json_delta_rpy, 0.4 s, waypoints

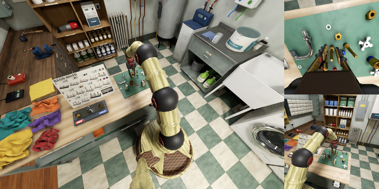R 747 -6 50, -1 0 -100, 0 -100 0, 28. Base. Camera 43 166 860, 46 -19 -87, -38 -93 0

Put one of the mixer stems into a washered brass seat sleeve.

{"arm": {"position": {"x": 0.7, "y": -0.2, "z": 0.1}, "grip": 0.05}, "base": {"forward": 0.1, "left": 0.1, "turn_left": 0.0}}
